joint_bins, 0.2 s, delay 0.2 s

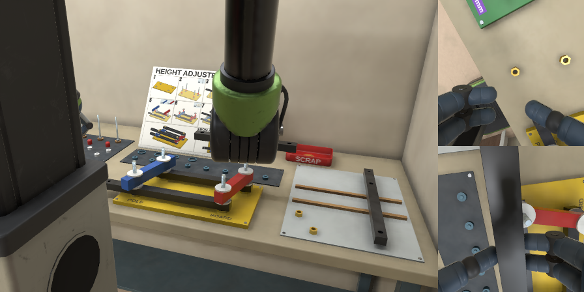R joints -14 12 93 -10 -71 -164, 574 -116 136, -9 0 -100, -100 4 9, 19, tips 0 -19 129, 12 18 130, -12 18 130. L joints 25 -6 112 29 -85 126, 436 339 124, -6 4 -100, 85 -51 -7, 27, tips 0 22 130, 12 -22 131, -12 -22 131. Torso joints 734. Base. Camera -316 -300 496, 89 25 -38, 28 -96 2

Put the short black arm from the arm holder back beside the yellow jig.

128 128 128 128 128 128 10 128 128 128 128 128 128 128 128 128 128 128 128 128 128 128 55 128 128 128 128 128 128 128 128 128 128 128 128 128
